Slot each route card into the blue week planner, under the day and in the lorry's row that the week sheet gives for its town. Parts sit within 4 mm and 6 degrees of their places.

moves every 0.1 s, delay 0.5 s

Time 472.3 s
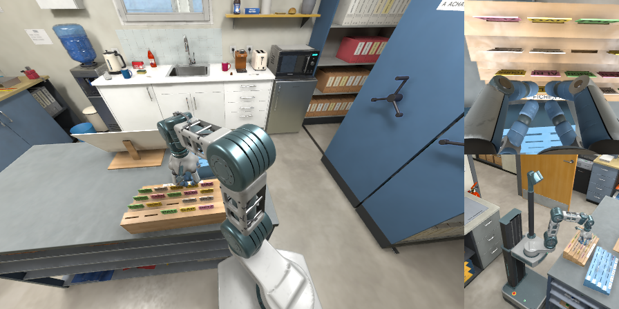C544 R452635346500600500420500560021t500480657i520500658m500520657r480500657e504550297

R494507489
hold
hold
R500500501
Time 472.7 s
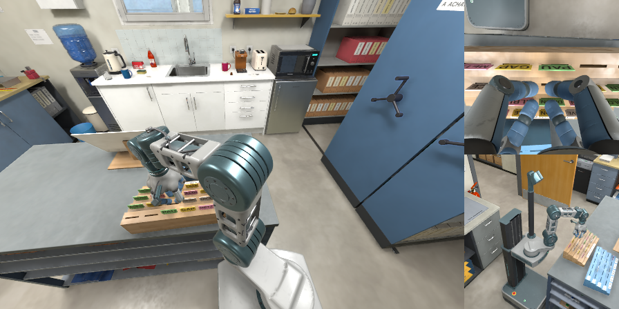C544 R442635327500600500421500561021t500480657i520500658m500520657r480500657e501550291

hold
hold
R500505500
R501510500
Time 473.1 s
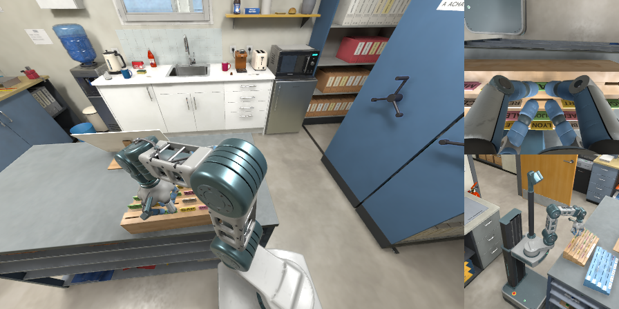C544 R439637322500600500421500561021t500480657i520500658m500520657r480500657e500550290

R501514500
R500514500t500504500i495500500m500496500r505500500
R500511500
R500507500t500505500i495500500m500495500r505500500
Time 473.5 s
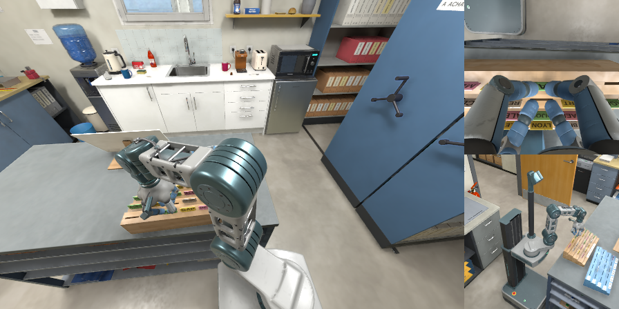C544 R439637323500600500421500561021t500480657i520500658m500520657r480500657e499550290

R500504500t500505500i495500500m500495500r505500500
R500502500t500505500i495500500m500495500r505500500
Rt500505500i495500500m500495500r505500500
Rt500499500m500495500r500500499
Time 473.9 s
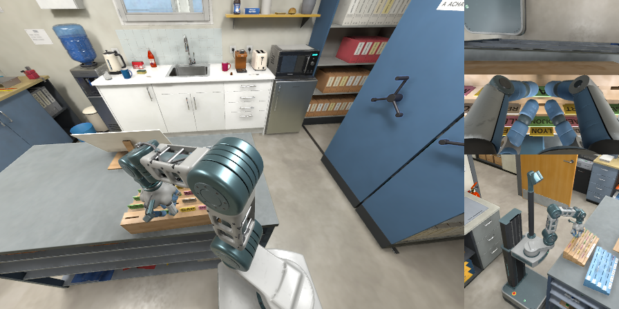C544 R439643323500600500421500561018t500482657i518500658m500519657r482500657e498550291

R501494500t500503498i494500497m500495497r506500497
R500485500t500507495i489500493m500490493r511500493
R500473500t500511494i484500490m500486491r516500491
R501465501i485500491
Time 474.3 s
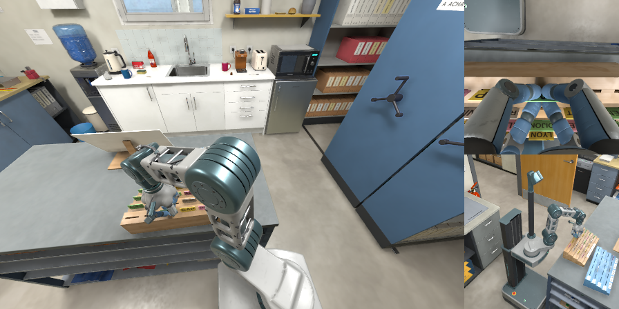C544 R439644323500600500421500561007t500487658i513500658m500514658r487500658e497550291

R506467509t500509496i486500492
R512475518
R520484532
R526490542500499500500
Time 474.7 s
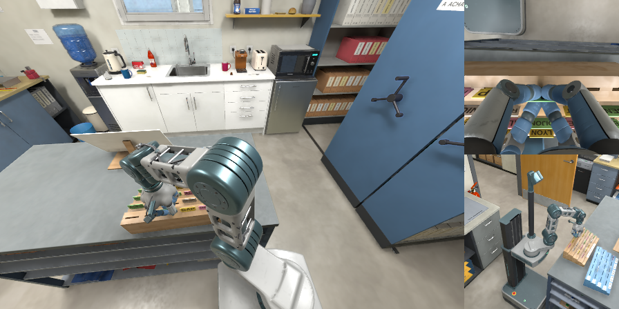C544 R439640323500600500421500561004t500488657i511500657m500512657r488500657e499550290

R530496548500498500500
R531499548e504500517
R531500548501498499500
R530500548
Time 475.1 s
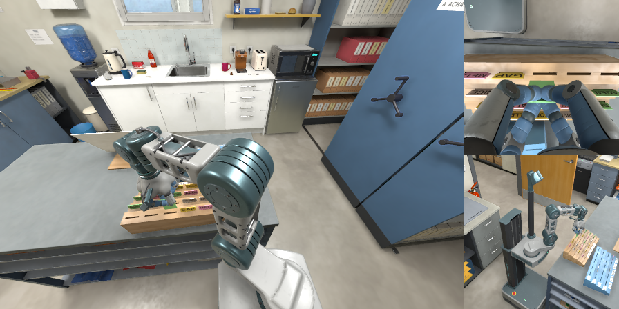C544 R442628328500600500421500561003t500489657i511500657m500511656r489500657e504550291

R531500549501499500500
R531500549500499500500
R531500548500498500500
R530501548
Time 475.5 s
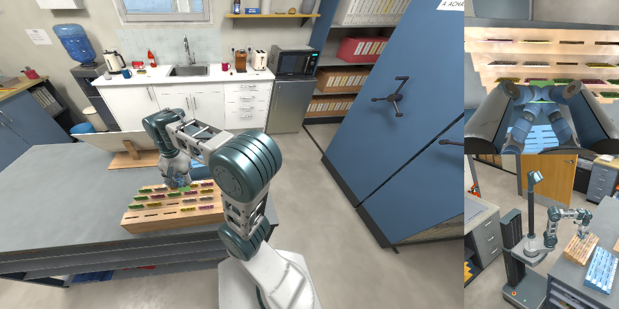C544 R455626347500600500419500559003t500489657i511500657m500511656r489500657e506550299

R531501548501499500500
R531500548501499500500
R531500548501498500500
R530500548
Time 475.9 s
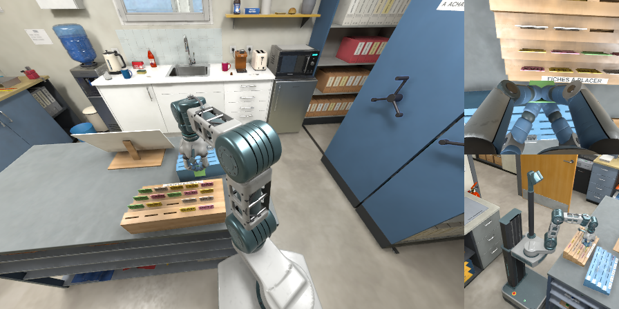C544 R467626368500600500418500557003t500489657i511500657m500511656r489500657e508551311

R530501548501499500500
R530501548501499500500
R531504548501499500500
R530510547501499500500
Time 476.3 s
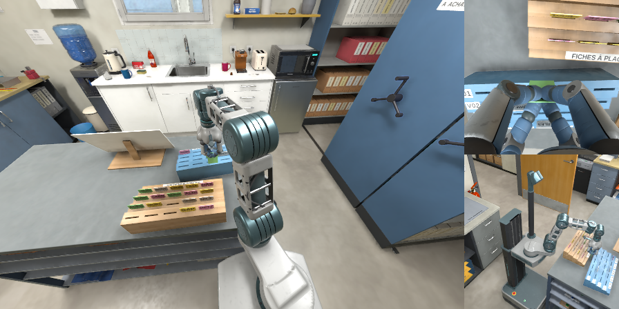C544 R481626388500600500417500555003t500489657i511500657m500511656r489500657e511555325

R524520539
R518527529
R510525517i486499492r513499493
R504519507
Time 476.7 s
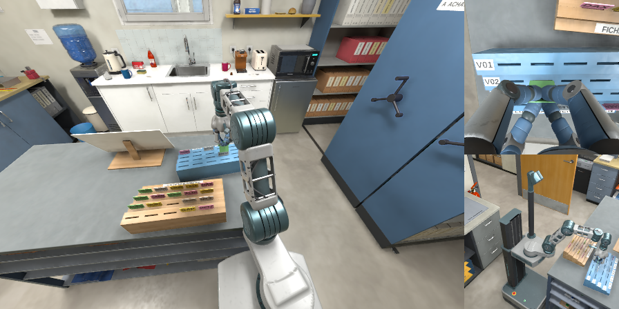C544 R493627408500600500416500554003t500489657i511500657m500511656r489500657e515563341

R501510502
hold
hold
hold
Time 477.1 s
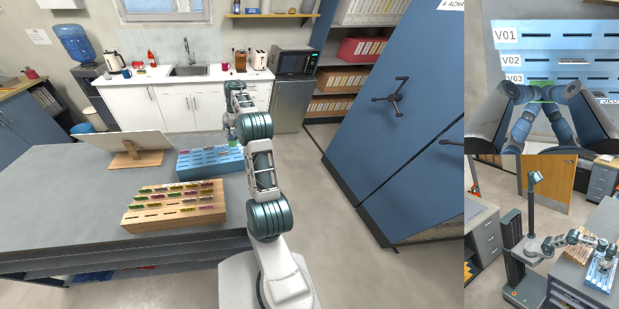C544 R503635423500600500415500553003t500489657i511500657m500511656r489500657e518572353

R500504499
R500508499
R500509500
R500508500
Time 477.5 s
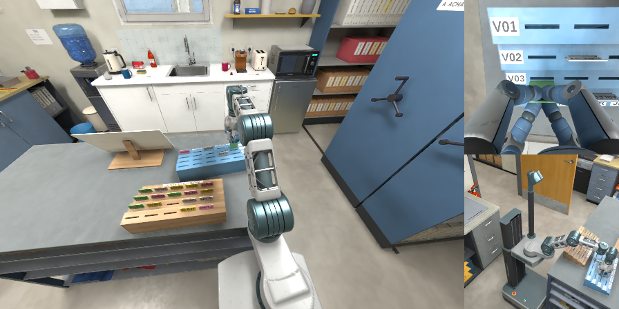C544 R504639424500600501415500553003t500489657i511500657m500511656r489500657e518572353

R500509500
R500511501
R500514501
R500516501
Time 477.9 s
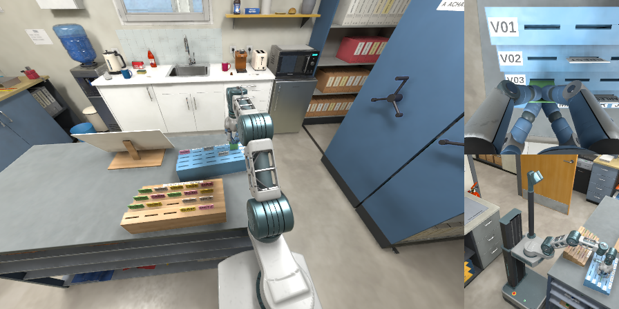C544 R504642424500600501415500553003t500489657i511500657m500511656r489500657e518572353

R500515500
R501514500
R500510500
R500507500
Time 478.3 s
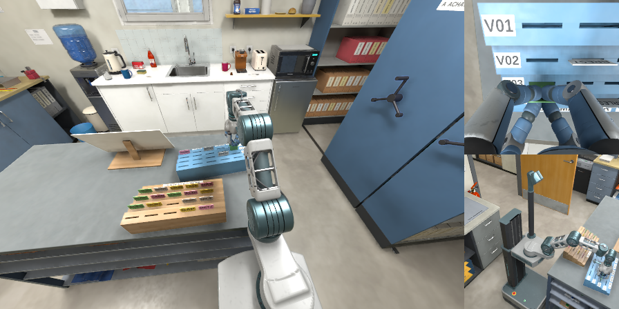C544 R503646424500600501415500553003t500489657i511500657m500511656r489500657e518573353

hold
R500501500
hold
hold
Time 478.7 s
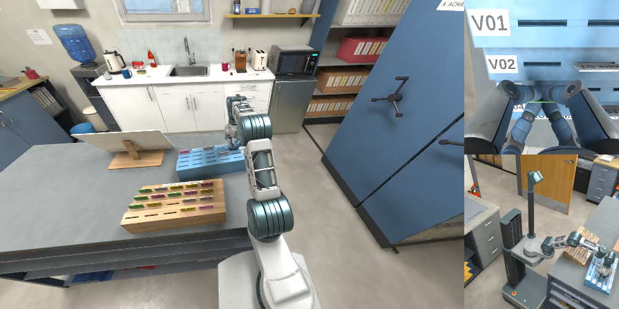C544 R504652424500600501415500553003t500489657i511500657m500511656r489500657e518574354

R500500500t500504498i493499496m499493497r507499497
Rt500501500i501500500m500499500r501500500
R500499500t500498500i502500500m500502500r498500500
R500498500t500496500i504500500m500504500r496500500
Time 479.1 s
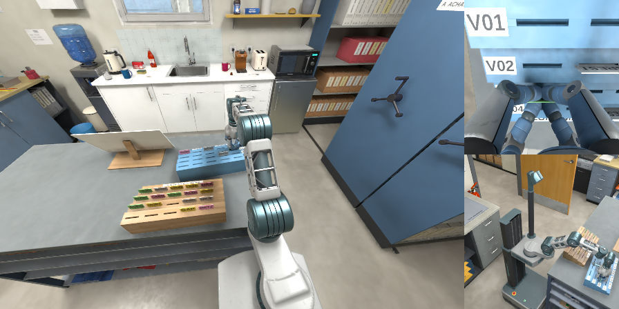C544 R503653424500600501415500553004t500489657i511500657m500512657r488500657e518574354

R500492500t500493500i507500500m500507500r493500500
R500486499t500492500i508500500m500508500r492500500
R497479493t500495500i505500500m500505500r495500500
R493475484m500502500r498500500
R485477470
R480483458500501500500
R477489451500502500500
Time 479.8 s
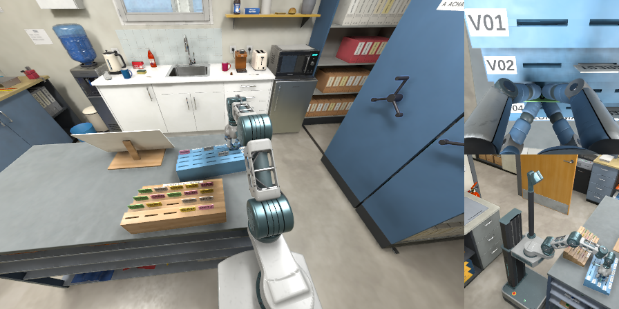C544 R503651424500600501415500553015t500483657i517500657m500517657r483500657e518573353

R477493450499502500500
R476495450499502500500e490481460
R476496449
R476496448499501500500
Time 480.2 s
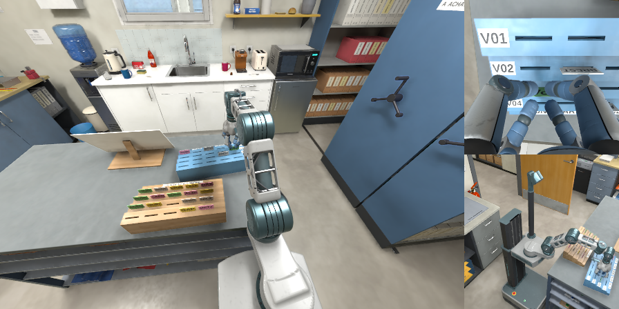C544 R499642415500600501415499553022t500480657i520500657m500520657r480500657e516564343

R477496450499502500500
R477496450
R475496450499501500500
R476495449499502500500
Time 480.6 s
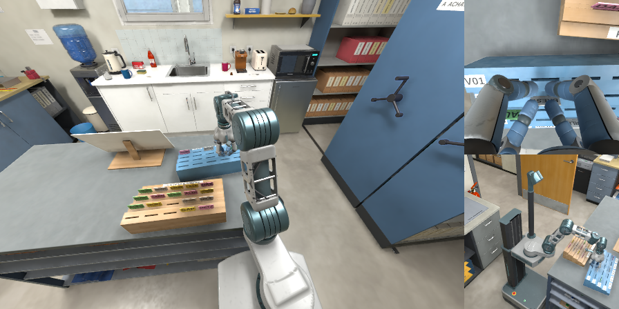C544 R489639394500600502417499556022t500480657i520500657m500520657r480500657e512555325

R477496450
R476496450499501500500
R476496450499501500500
R476496450499502500500
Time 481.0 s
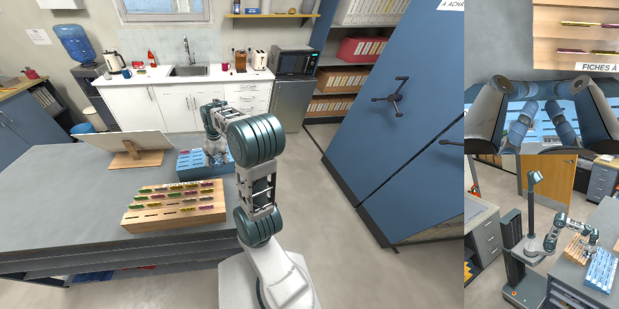C544 R479637373500600502418499558022t500480657i520500657m500520657r480500657e512551309

R477497450
R478499453499501500500
R480502458
R486506470
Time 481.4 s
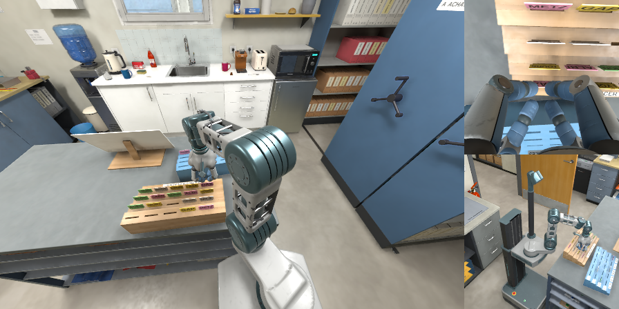C544 R469635352500600501420499559022t500480657i520500657m500520657r480500657e513550295

R492508483499500500500
R497505494
hold
R500500500
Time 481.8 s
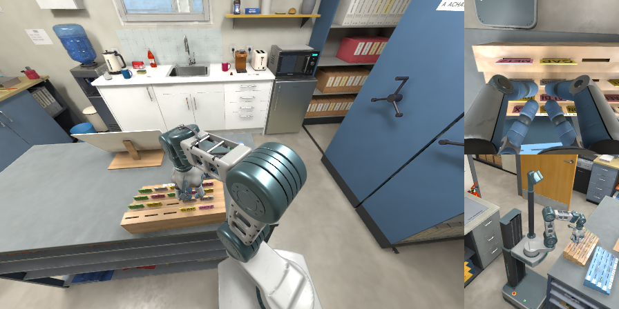C544 R460635332500600501421499561022t500480657i520500657m500520657r480500657e513550286

hold
hold
R501505500
R501511500
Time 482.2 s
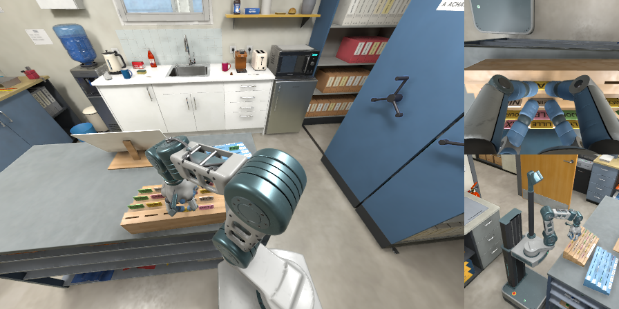C544 R457637325500600500421500561022t500480657i520500657m500520657r480500657e513550284

R500514500
R500514500t500504500i495500500m500496500r504500500
R500511499
R500507500t500504500i495500500m500496500r504500500
R500504500t500504500i495500500m500496500r505500500
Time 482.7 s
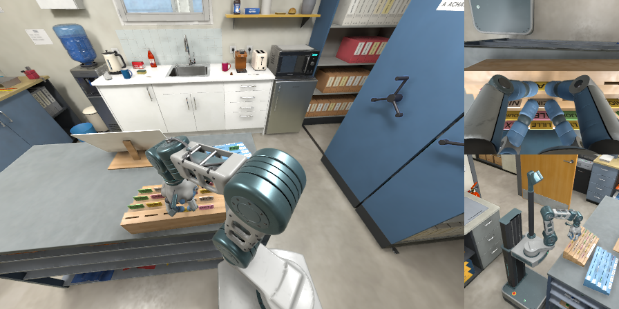C544 R457639325500600500421500561022t500480657i520500657m500520657r480500657e512550285

Rt500504500i495500500m500496500
R500501500t500504500i495500500m500496500r505500500
R500500500t500504500i495500500m500496500r505500500
R500493500t500501500i498500499m500499499r501500499
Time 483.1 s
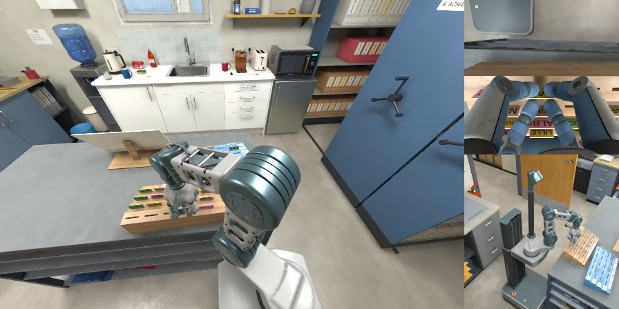C544 R457644325500600500421500561015t500483657i516500657m500517657r483500657e510550286

R500484500t500504498i493500496m500494497r506500496e503501493
R501471500t500507495i487500492m500488493r512500492
R501462502t500509495i484500491m500485492r515500492
R503463512t500508495i485500491
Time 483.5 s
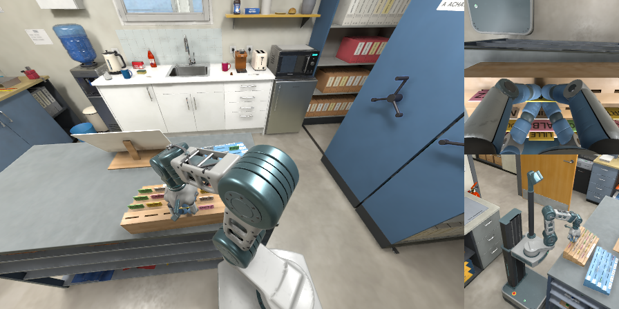C544 R457645325500600500421500561008t500487657i512500658m500514657r487500658e510550286

R506471524m500487493r513500493
R510482539501499500500
R513490550502498500500i486500492
R514496556502498500500
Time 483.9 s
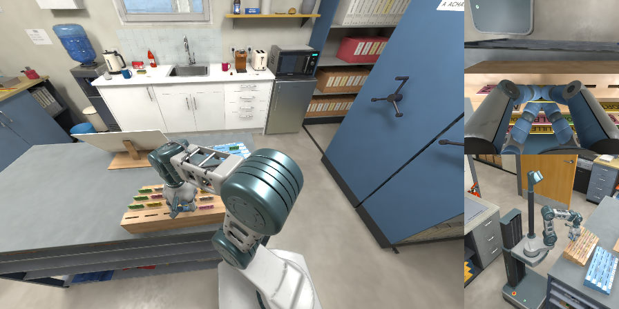C544 R457636325500600500421499561005t500488656i511500657m500512657r489500656e513551283

R514500557502498500500
R515503556
R515503556502499501500
R515503556503498501500
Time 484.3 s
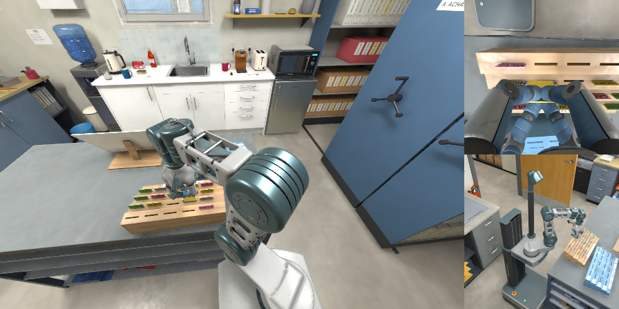C544 R460625337499600501420499560004t500489656i510500657m500512656r489500656e512550289

R515502556503498501500
R514502556503498501500
R514503556
R514503556503499500500
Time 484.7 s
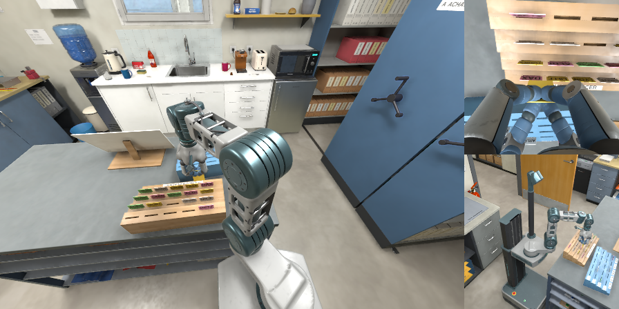C544 R466625360499600503419498558004t500489656i510500657m500512656r489500656e509550303

R515502556503499500500
R514502556503498501500
R514504556
R514509555502498501500
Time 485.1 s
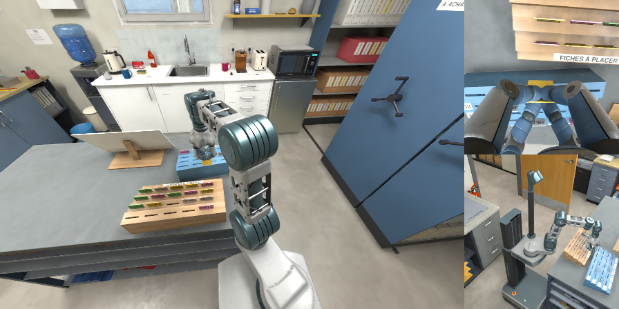C544 R472626384498600505417495556004t500489656i510500657m500512656r489500656e507554320

R513516552
R510526542
R507533530502500500500
R502530516
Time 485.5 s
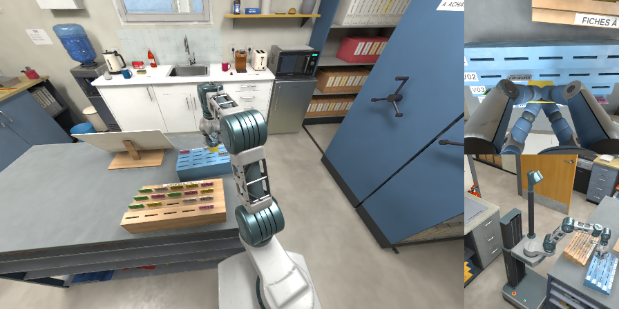C544 R478627407497600508416494554004t500489656i510500657m500512656r489500656e507562338

R500521506
R500510501
R500503500
hold
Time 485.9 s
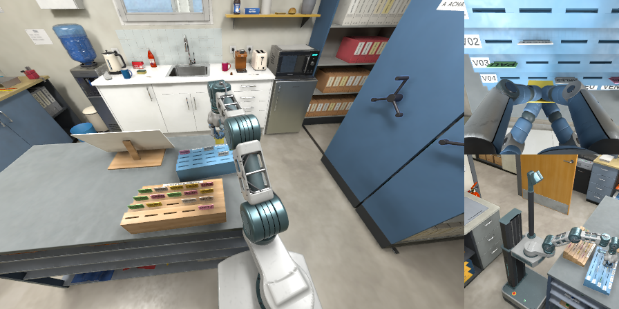C544 R483635427497600508415493553004t500489656i510500657m500512656r489500656e508576353

hold
R498502500500499500500
R497505499500498500500
R497506499
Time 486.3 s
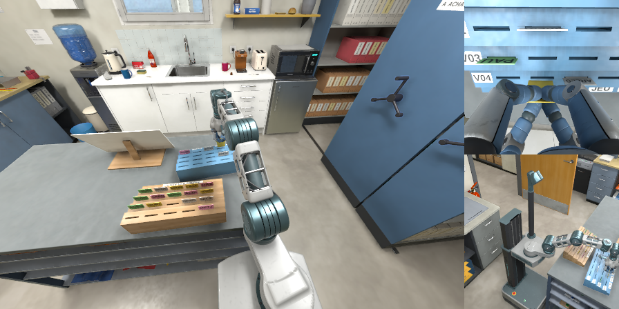C544 R484643430497599510415492552004t500489656i510500657m500512656r489500656e508578355

R499505500
R500505500
R500507500
R500509501
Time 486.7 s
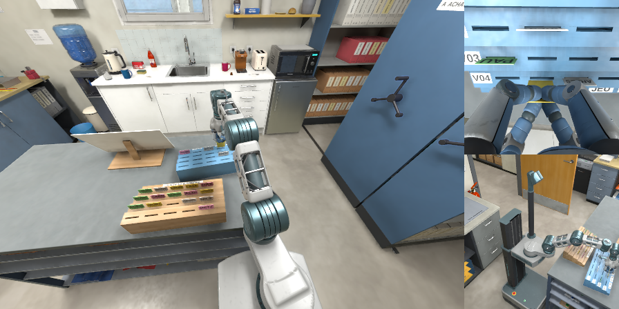C544 R483644430497599510415492551004t500489656i510500657m500512656r489500656e507578355

R500511503
R500514504
R499516504
R499515502
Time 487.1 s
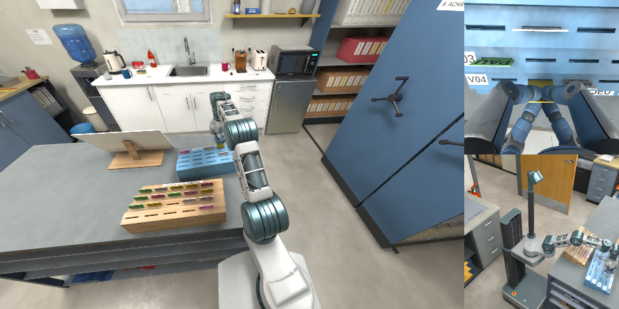C544 R483647430497599510414492551004t500489656i510500657m500512656r489500656e507578355

R500514501
R500510500
R500507500
hold
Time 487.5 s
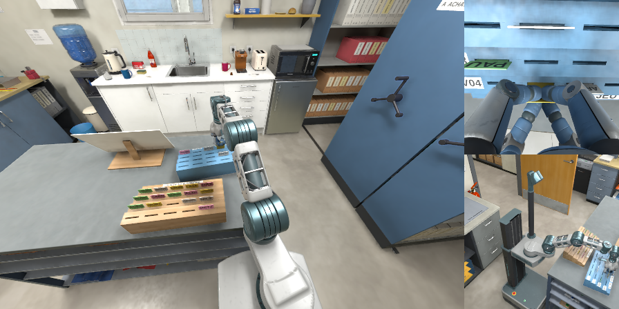C544 R483652431497599510414492551004t500489656i510500657m500512656r489500656e507580356

hold
Rt500505498i489500494m501490495r509500495
R500499500t500502499i496500498m500497498r503500498
Rt500499500i501500500m500501500r499500500
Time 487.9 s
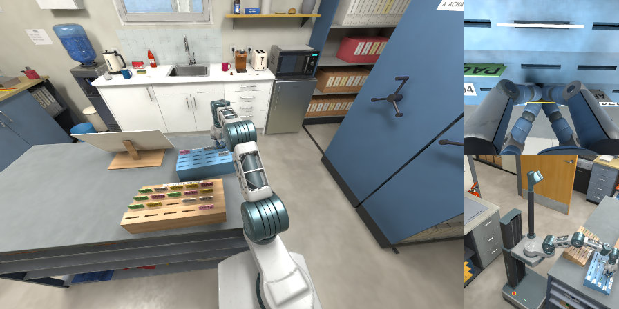C544 R483657431497599510414492551004t500489656i510500657m500512656r489500656e507581357

R500497500t500497500i503500500m500503500r497500500
R501492500t500495500i505500500m500505500r495500500
R500486499t500493500i508500500m500506500r493500500
R500476495t500494501i508500500m500506501
R499469487t500497501i504500500m500503501
R498470472499501500500
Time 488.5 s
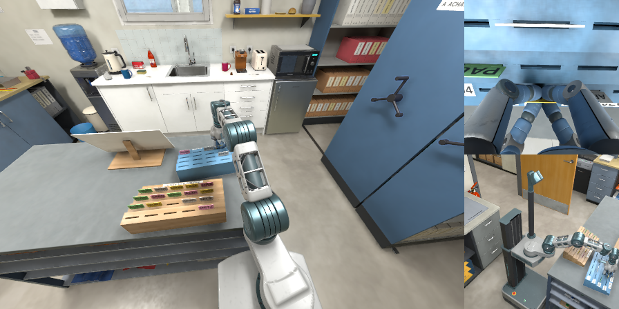C544 R483656431497599510414492551008t500487656i512500657m500514657r487500657e507581357

R497475458498502500500
R496483450498502500500
R495489447498502499500e499469457
R496494446497502499500r500500501e498474457
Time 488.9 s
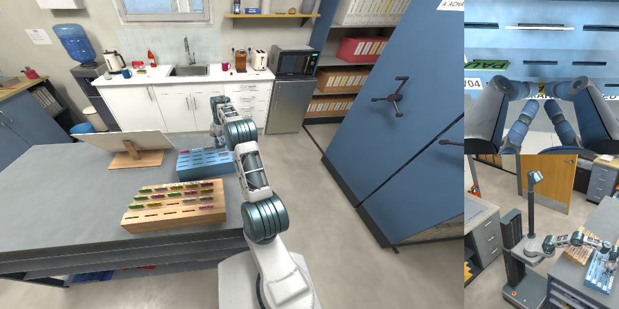C544 R483647429497599510414492551021t500480657i520500657m500520657r481500657e507577354

R495496445497502499500
R496496445
R496496446498502499500
R495496446497502499500
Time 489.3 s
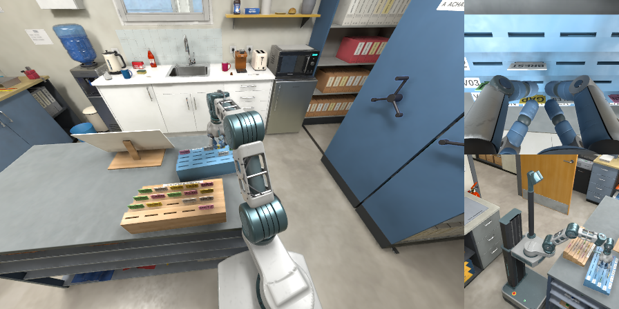C544 R481639410497600509416493554021t500480657i520500657m500520658r480500657e508562338

R495496445497502499500
R496496445497502499500
R496496445497502499500
R496496446497502499500
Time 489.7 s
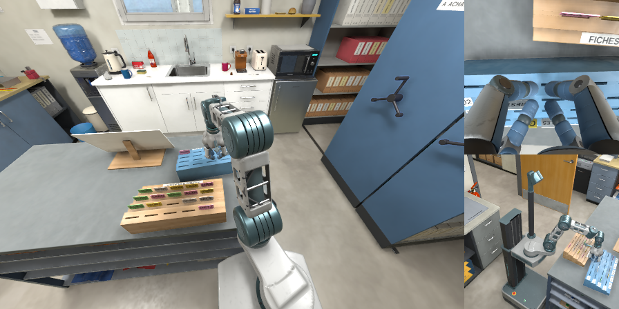C544 R479638387498600507417494556021t500480657i520500657m500520658r480500658e509553319

R495496446497502500500
R495496445497502500500
R496497446
R496499450498501499500
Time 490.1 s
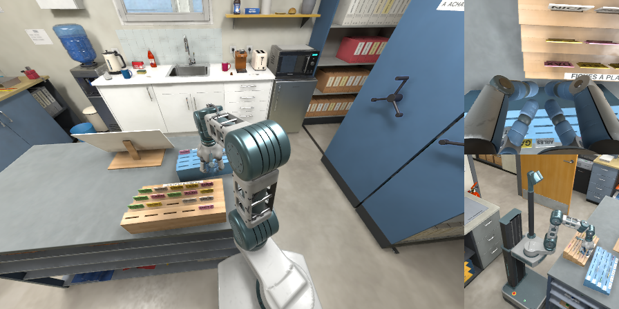C544 R477636364499600504419497558021t500480657i520500657m500520658r480500658e512550302

R496502455
R497506468
R498507482
R499505493
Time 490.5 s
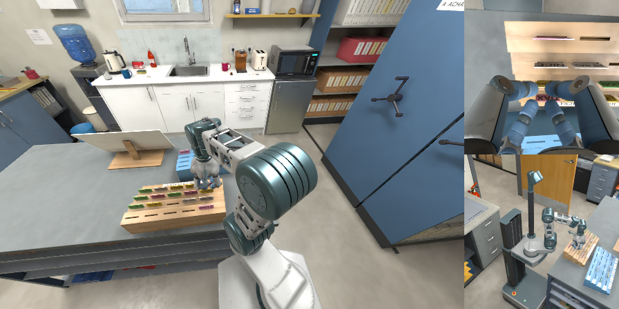C544 R476635342499600502420498561021t500480657i520500657m500520658r480500658e519551285

R500502498
hold
hold
hold
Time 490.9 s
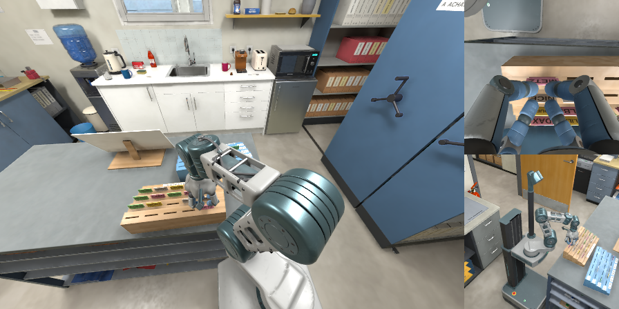C544 R475637328500600501421499561021t500480657i520500657m500520658r480500658e523554277

R500505500
R501510500
R500514500
R500514500t500505500i496500500m500494500r506500500
R500511500
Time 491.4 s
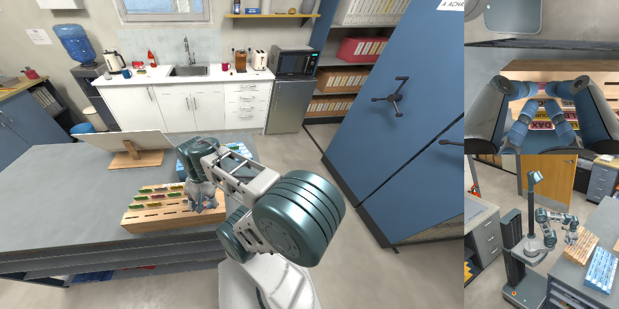C544 R475637327500600500421500561021t500480657i520500657m500520658r480500658e523554276

R500507500t500505500i495500500m500494500r506500500
R501504500t500505500i495500500m500494499r506500499
R500502500t500505500i495500500m500494499r506500499
R500501500t500505500i495500500m500494500r506500500
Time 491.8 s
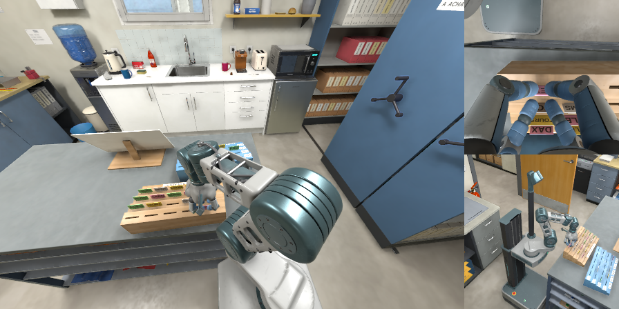C544 R475642327500600500421500561019t500481657i519500657m500519658r481500658e522553278

R500500500t500502498i498500498m500497498r503500498
R500494500t500505496i492500495m500491494r509500494
R500485500t500509494i487500492m500486491r515500491
R500473500t500510495i486500492m500485491r516500491
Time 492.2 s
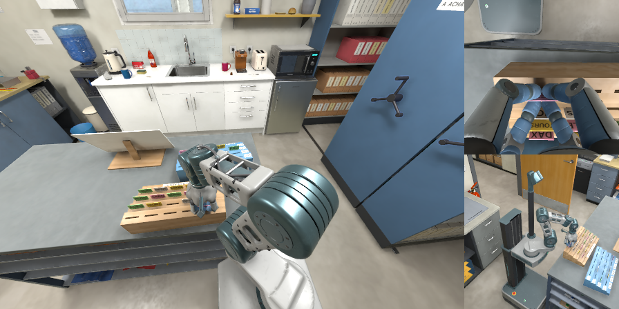C544 R475644327500600500421500561006t500487658i514500658m500512658r487500658e521553278

R500465501i487500493r515500492
R500468510
R500475521
R500485537499499500500
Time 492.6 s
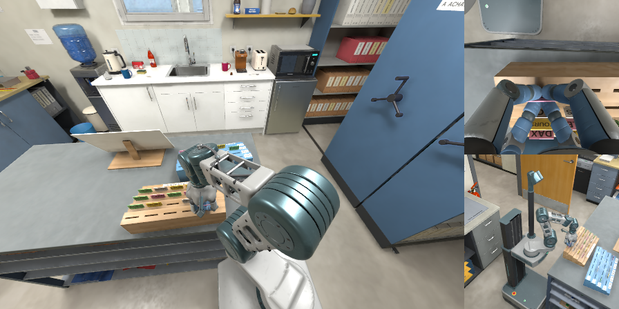C544 R475641327500600500421500561004t500488657i512500656m500511657r489500657e522553277

R499491550500497500500
R499497557500497500500
R499499557500497500500
R500501557501497500500
